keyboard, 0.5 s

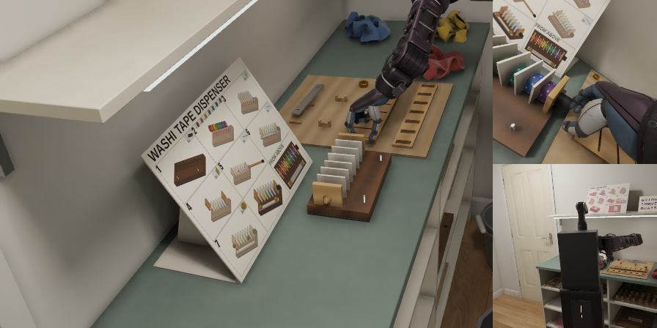R 175 740 1245, -7 98 -19, -93 0 38, 23, tips 13 22 105, 20 57 105, 5 57 105, -9 34 55, -18 33 50. Base. Camera 785, -7 53 85, 99 14 0

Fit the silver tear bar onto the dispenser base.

> a1 r14 w21 z8 thumb -1 -2 0 index 0 2 0 middle 0 2 0
